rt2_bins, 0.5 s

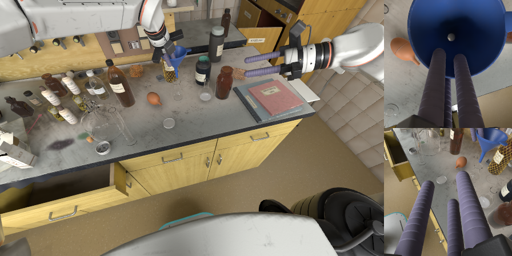R 482 -295 344, 46 80 -38, 70 -6 72, 37. L 731 -89 257, 37 -24 -90, -5 -97 24, 16. Camera 125 -22 628, 55 -15 -82, -26 -97 0

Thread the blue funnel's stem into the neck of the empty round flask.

0 128 128 128 128 128 128 175 129 127 118 129 126 128 233
